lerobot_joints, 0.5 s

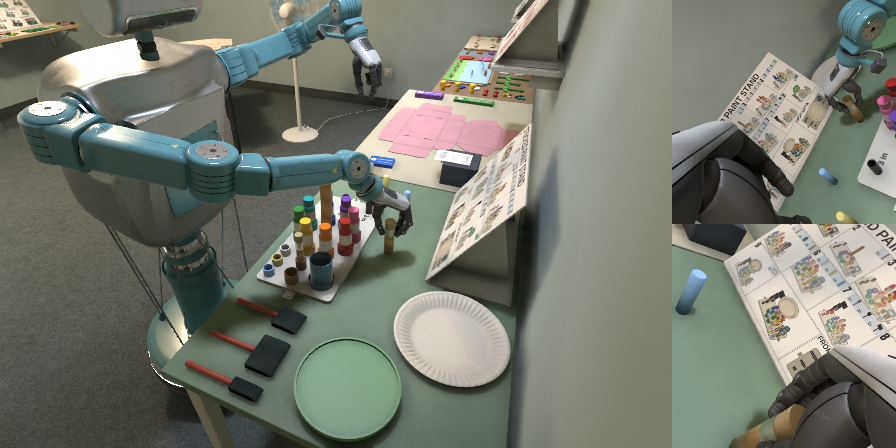R joints 90 -12 -94 41 66 -47 29, 635 126 835, 1 0 -100, 84 55 1, 20, tips 16 26 125, 21 62 126, 4 62 126. L joints 116 88 -78 115 98 -77 7, 448 386 1073, 0 0 -100, -93 38 0, 12, tips 15 -28 124, 15 -66 125, 6 -43 74. Torso joints 236. Base. Camera 854 -592 1419, -37 71 -61, 89 45 -1
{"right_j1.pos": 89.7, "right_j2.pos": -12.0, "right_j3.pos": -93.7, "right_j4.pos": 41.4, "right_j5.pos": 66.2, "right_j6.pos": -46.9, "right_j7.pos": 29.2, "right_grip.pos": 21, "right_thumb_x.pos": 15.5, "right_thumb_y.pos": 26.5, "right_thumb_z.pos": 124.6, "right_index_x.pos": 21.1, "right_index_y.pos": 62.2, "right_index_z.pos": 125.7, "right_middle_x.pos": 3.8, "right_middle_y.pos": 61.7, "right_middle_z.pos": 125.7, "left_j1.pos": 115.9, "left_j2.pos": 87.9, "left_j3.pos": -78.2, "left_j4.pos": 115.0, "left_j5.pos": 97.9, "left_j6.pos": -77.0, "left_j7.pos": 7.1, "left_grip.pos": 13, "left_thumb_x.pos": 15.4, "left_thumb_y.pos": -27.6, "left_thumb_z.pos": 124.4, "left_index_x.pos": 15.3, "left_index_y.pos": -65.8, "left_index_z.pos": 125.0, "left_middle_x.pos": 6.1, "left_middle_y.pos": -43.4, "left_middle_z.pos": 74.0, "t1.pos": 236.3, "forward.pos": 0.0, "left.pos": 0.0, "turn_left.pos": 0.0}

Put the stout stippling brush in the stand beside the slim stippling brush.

{"right_j1.pos": 90.9, "right_j2.pos": -10.7, "right_j3.pos": -93.3, "right_j4.pos": 43.9, "right_j5.pos": 66.1, "right_j6.pos": -48.2, "right_j7.pos": 30.2, "right_grip.pos": 4, "right_thumb_x.pos": 16.5, "right_thumb_y.pos": 40.5, "right_thumb_z.pos": 120.7, "right_index_x.pos": 21.1, "right_index_y.pos": 54.1, "right_index_z.pos": 122.6, "right_middle_x.pos": 3.8, "right_middle_y.pos": 57.9, "right_middle_z.pos": 123.6, "left_j1.pos": 115.9, "left_j2.pos": 87.9, "left_j3.pos": -78.2, "left_j4.pos": 115.0, "left_j5.pos": 97.9, "left_j6.pos": -77.1, "left_j7.pos": 7.1, "left_grip.pos": 13, "left_thumb_x.pos": 15.5, "left_thumb_y.pos": -27.7, "left_thumb_z.pos": 124.4, "left_index_x.pos": 15.1, "left_index_y.pos": -66.2, "left_index_z.pos": 125.0, "left_middle_x.pos": 6.0, "left_middle_y.pos": -43.2, "left_middle_z.pos": 73.9, "t1.pos": 236.3, "forward.pos": 0.3, "left.pos": 0.0, "turn_left.pos": 0.0}
